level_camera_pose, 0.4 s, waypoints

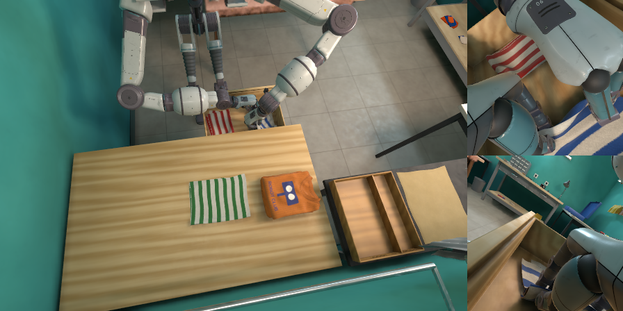R 152 1125 708, 36 93 5, 92 -37 15, 1, tips 20 41 153, 30 62 155, 6 63 155. L 172 1125 600, 37 93 6, 91 -38 15, 0, tips 21 -42 154, 29 -62 155, 6 -61 154. Base. Camera 1814, 3 94 33, 100 -3 0
R538781427536593505592463515001t500500500i500500500m500500500 L543781400537593506591462515000t500500500i500500500m500500500 B500500500

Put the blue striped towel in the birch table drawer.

R528782426536593506592463515000t503516495i499490496m501493497 L533781398537593506591462515000t501483495i499511496m500504498
